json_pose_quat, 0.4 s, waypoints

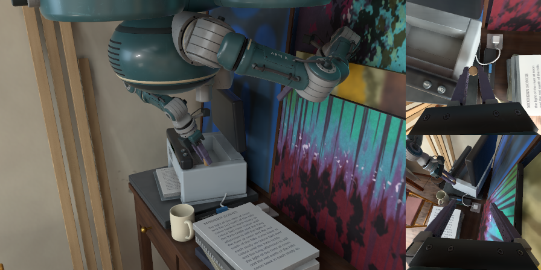R 369 -42 460, -18 64 -75, 98 16 -10, 80. L 178 154 216, 47 7 -88, 15 -99 0, 20. Camera -378 -947 796, 41 83 -37, 89 -45 -3
{"right": {"position": [0.369, -0.042, 0.460], "rotation": [0.297, -0.620, -0.701, -0.191], "gripper": 0.080}, "left": {"position": [0.178, 0.154, 0.216], "rotation": [0.019, -0.967, -0.075, -0.244], "gripper": 0.020}}

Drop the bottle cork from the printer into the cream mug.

{"right": {"rotation": [0.297, -0.620, -0.701, -0.192]}, "left": {"position": [0.069, 0.091, 0.158], "rotation": [0.008, -0.966, -0.030, -0.256], "gripper": 0.011}}
